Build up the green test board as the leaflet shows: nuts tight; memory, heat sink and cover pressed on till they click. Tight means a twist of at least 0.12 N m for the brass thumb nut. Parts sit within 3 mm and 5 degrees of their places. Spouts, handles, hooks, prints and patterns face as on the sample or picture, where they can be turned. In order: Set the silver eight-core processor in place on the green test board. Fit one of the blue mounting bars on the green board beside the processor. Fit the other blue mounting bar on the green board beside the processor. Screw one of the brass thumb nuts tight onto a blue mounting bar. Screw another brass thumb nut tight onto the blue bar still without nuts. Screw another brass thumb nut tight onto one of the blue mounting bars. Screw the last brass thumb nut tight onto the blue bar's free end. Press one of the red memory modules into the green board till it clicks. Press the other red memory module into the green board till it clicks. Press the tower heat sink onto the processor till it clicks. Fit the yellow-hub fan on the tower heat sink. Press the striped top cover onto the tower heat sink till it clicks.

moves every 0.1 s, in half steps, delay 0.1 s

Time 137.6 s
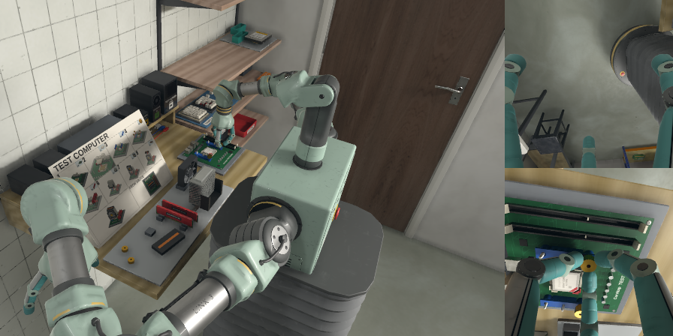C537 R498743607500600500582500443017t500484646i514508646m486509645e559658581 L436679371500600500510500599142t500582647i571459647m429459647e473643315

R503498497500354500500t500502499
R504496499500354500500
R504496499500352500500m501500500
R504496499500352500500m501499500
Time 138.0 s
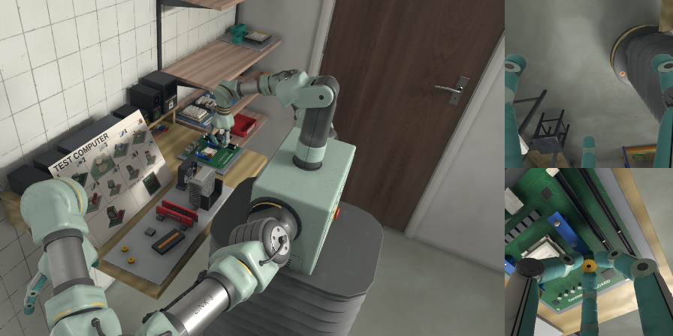C537 R498743606500600500598500521017t500484645i514508646m486509645e559657581 L436679371500600500510500599142t500582647i571459647m429459647e473643316

R504498499500354500500
R502498499500354500500
R502498499500354500500i499500499e489494498
R502498499500354500500t500503499
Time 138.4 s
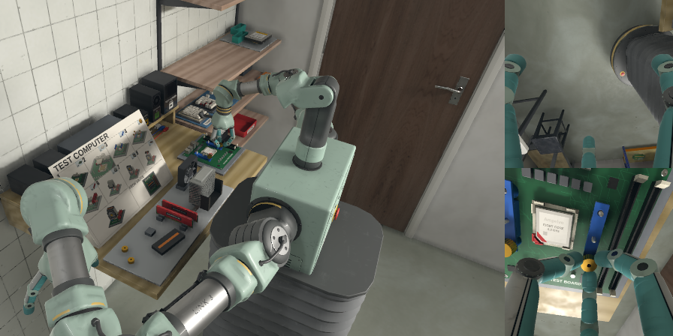C537 R498743606500600500551500586017t500484645i514508646m486509645e559656581 L436679371500600500510500599142t500582647i571459647m429459647e473643316

R502498499500354500500t500503500
R502500499500354500500m501500500
R502502499500360500500
R502502499500398500500
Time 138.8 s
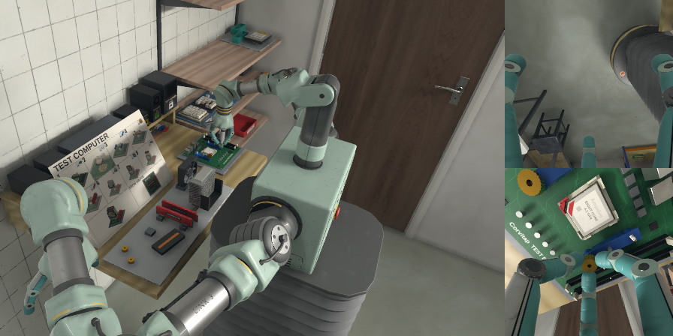C537 R498743606500600500482500598016t500485646i514509646m486508645e558655581 L436679371500600500510500599142t500582647i571459647m429459647e473643315

Rt500501499i499498499
R502500499500478500500
hold
hold
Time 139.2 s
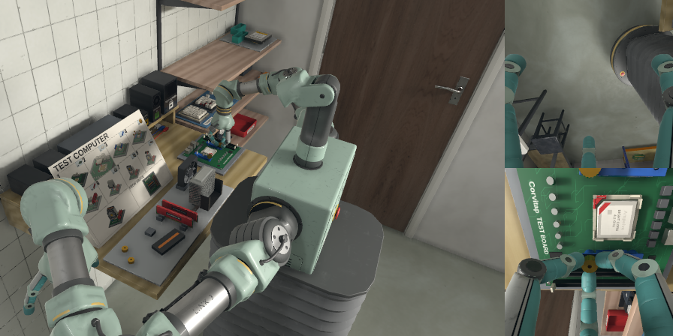C537 R498743606500600500441500581016t500485645i514509645m486508646e558655581 L436679371500600500510500599142t500582647i571459647m429459647e473643315

Ri500497500
R502500499500502500500i499498500m502499500
R502500499500506500500t500504499i495496498m506496498
R502500499500532500500t500506497i491495495m509494495
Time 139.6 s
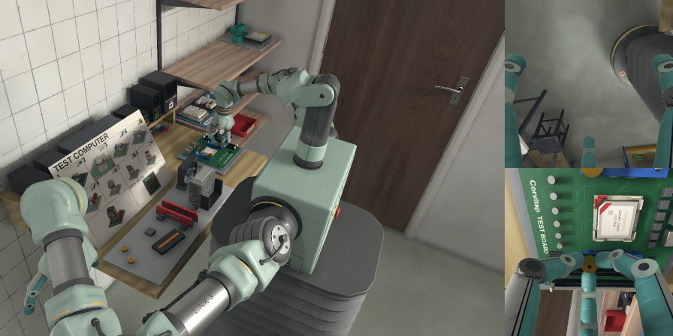C537 R498743606500600500441500581016t500485645i514508646m486508646e558655581 L436679371500600500510500599142t500582647i571459647m429459647e473643315

R502500499500574500500
R502500499500612500500i492495496m508496496e496500500 Le497498503
R502498499501636502500
R502498499500644500500i492496496
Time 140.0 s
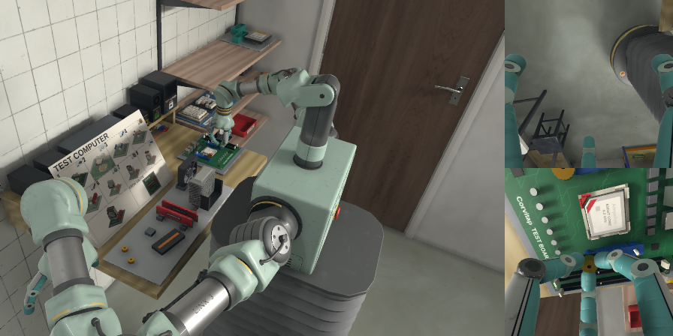C537 R498743606500600500478500598014t500486645i513508645m487507645e558656581 L436679371500600500510500599142t500582647i571459647m429459647e473643315

R502498499500646500500
R500498500500646500500
R502498499500646500500
R503498501501646502500
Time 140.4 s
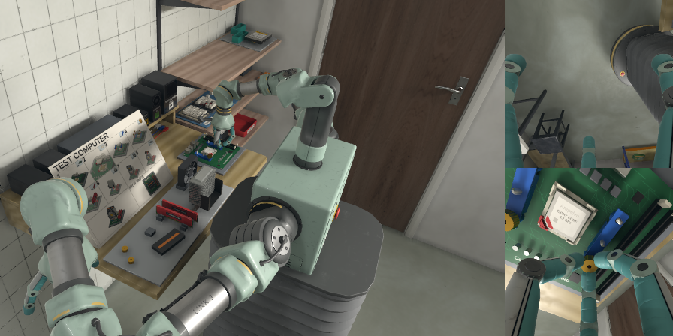C537 R498743606500600500556500583014t500485645i513508645m487507645e558657581 L436679371500600500510500599142t500582647i571459647m429459647e473643316

R503498501501646502500e496502501
R503498501500646500500 Le496504501
R502498499500646500500
R503500501500646500500
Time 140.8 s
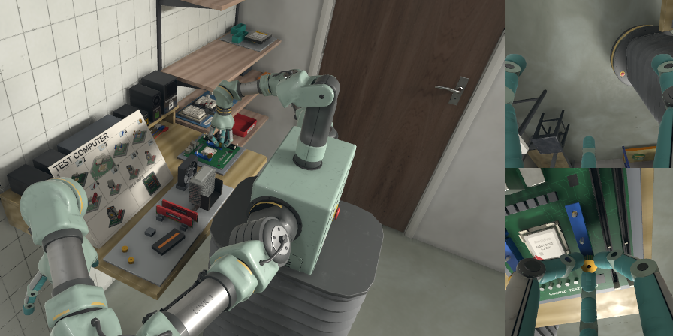C537 R498743606500600500597500526014t500485645i513508645m487507645e559657581 L436679371500600500510500599142t500582647i571459647m429459647e473643315

R503498501500648500500
R503498501500648500500
R503498501500648500500
R504500499500646500500e494502500
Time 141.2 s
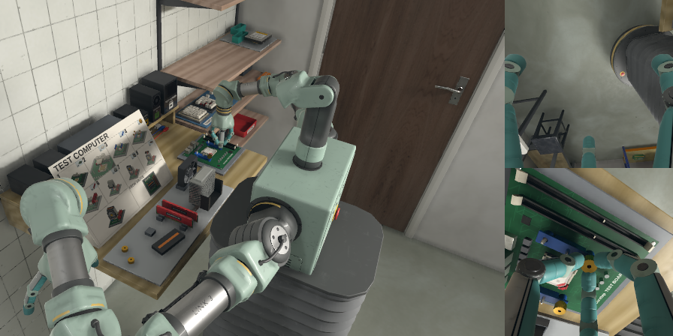C537 R498743606500600500584500446014t500485645i513508645m487507645e559658581 L436679371500600500510500599142t500582647i571459647m429459647e473643316

R504498499500646500500
R504498499500646500500
R504498499500646500500
R504498499500646500500
